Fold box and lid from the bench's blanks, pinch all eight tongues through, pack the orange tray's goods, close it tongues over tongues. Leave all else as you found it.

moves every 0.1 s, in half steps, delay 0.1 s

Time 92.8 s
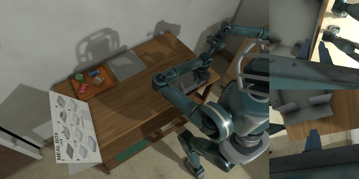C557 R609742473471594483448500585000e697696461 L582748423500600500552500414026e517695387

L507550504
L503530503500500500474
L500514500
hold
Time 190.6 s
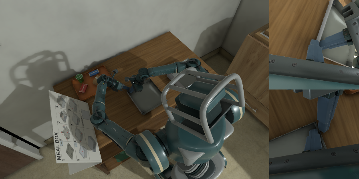C557 R471768420455589498465484592000e570713426 L466766425567572516560459432000e437714343

hold
L501502499
R499500501
L503502497
hold
L503502497497500500500
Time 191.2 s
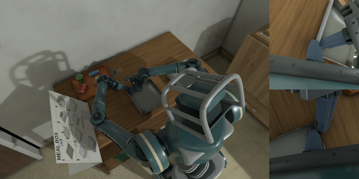C557 R471768420455589498465484592000e570713426 L466766425567572516561459432000e437714343

hold
hold
R500500500 L500502503
R503500497 L497500506
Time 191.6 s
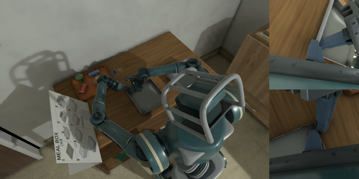C557 R471768420455589498465484592000e570713426 L466766425567573515561458433000e437714343

R505496491 L496498510
R508488488 L492494512
R505462491 L495494509
R509438502496500502500 L499492504
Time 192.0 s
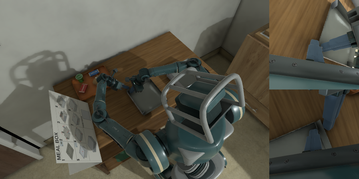C557 R472766418455589498465484592000e571713427 L465765426567573515561458433000e439714345

R537446537477502501500 L500472500e494480497
R569474569457502499500 L507454501503500503500e487466493
R586494587445502498500 L546460512512500519500e484462491
R584502586443500499500 L590480523521500536500
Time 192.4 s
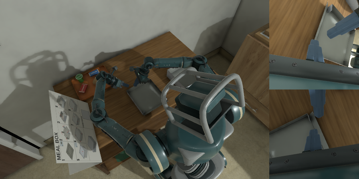C557 R481757428455587481466503594000e579711430 L467759427566574516562461432000e438710345

R581508583446500499500 L611494527524500544500
R580516582449500496500 L613502528526500546500
R556512557465500497500 L613510531526502548500
R524506522484500499500 L613514531526502548500
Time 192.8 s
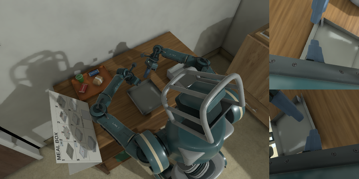C557 R498759445456574449467539586000e585716430 L490757433539587531568495427000e439701347

L583512522520500535500
L536506508
hold
hold
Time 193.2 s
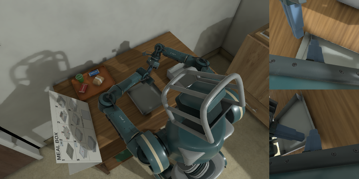C557 R500759446456572447467542584000e583717429 L504759437522589540567516427000e449692357

hold
hold
L461492492492500485500
R496498496503500500500 L426486483485500469500
R472494471518500501500 L404488480479498461500
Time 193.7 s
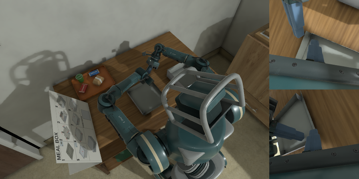C557 R500759446456572447467542585000e583717429 L502759437525589538567512427000e447693355

R451488444534500501500 L407492480479498461500
R441488429541498503500 L409496478479500461500
R438492426541498503500 L409502478480500463500
R436500428541498503500 L407508480480500463500
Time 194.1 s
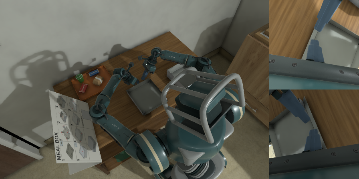C557 R491758436455581463466524591000e586715430 L481757432549583526568482428000e438703346

R436504428541498503500 L413512482480498465500
R436510428543498501500 L446508488488500478500
R441512432538500500500 L481504496
R464508456524500500500
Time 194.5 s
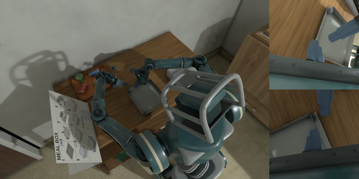C557 R477758421455588488465494593000e578710429 L464759428567572516561458433000e439710346

hold
hold
R501500501
R500506500 L500506500
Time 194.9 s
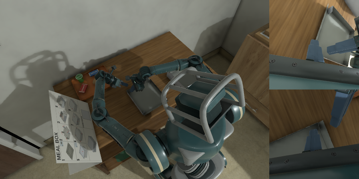C557 R473759415455589498465484592000e572708428 L464759428567572516561458432000e439710346

R500534503 L499534501
R502560504 L501560501
R499548504 L504544496
R497516503 L508510488
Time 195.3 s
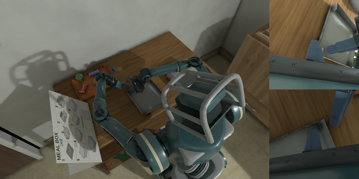C557 R473766416455589498465484592000e572712427 L464766428567572516561458433000e440713347

R497500503 L507490487
R499500504 L505492488
R497500506 L505494491
R497500506 L505494491
